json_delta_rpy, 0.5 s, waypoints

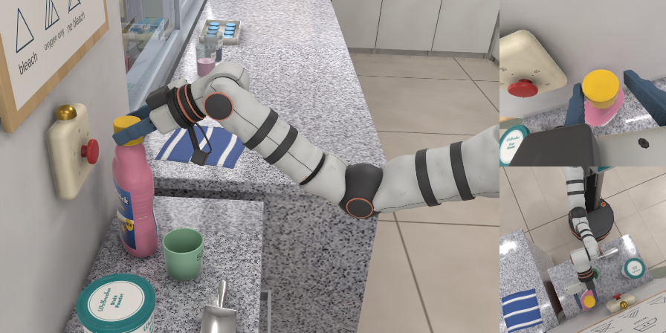R 689 -340 252, 87 -4 -50, -4 -100 1, 64. Camera 447 463 684, 2 -86 -51, -100 -4 3

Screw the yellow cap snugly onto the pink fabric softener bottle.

{"arm": {"position": {"x": -1.7, "y": -1.1, "z": -0.3}, "rotation": {"roll": 0.2, "pitch": 0.2, "yaw": 0.3}}}
